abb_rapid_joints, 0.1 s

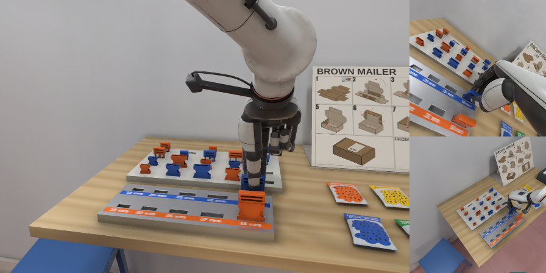R joints 49 14 104 30 45 -81, 533 -382 72, 3 -1 -100, 99 -13 3, 6, tips 21 52 176, 34 79 178, 8 80 177, -14 61 80, -31 59 73. Torso joints 346. Base. Camera 3 -318 318, 95 7 -30, 7 -100 -1
MoveAbsJ [49.2,14.5,103.9,30.3,44.6,-81.3], vmax, fine, tool0;
g_MoveTo 6.3;
Set_thumb [21.5,51.7,176.3];
Set_index [34.0,79.2,178.4];
Set_middle [8.2,79.5,177.5];
Set_ring [-14.2,61.2,79.9];
Set_little [-31.0,59.1,72.5];
Set_torso [345.8];
Set_base [0.0,0.0,0.0];

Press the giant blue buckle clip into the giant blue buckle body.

MoveAbsJ [49.2,15.1,104.5,31.1,43.7,-82.0], vmax, fine, tool0;
g_MoveTo 0.0;
Set_thumb [25.7,81.7,164.9];
Set_index [30.3,63.8,172.6];
Set_middle [7.5,65.7,171.2];
Set_ring [-14.6,60.7,79.9];
Set_little [-30.2,58.6,72.4];
Set_torso [344.9];
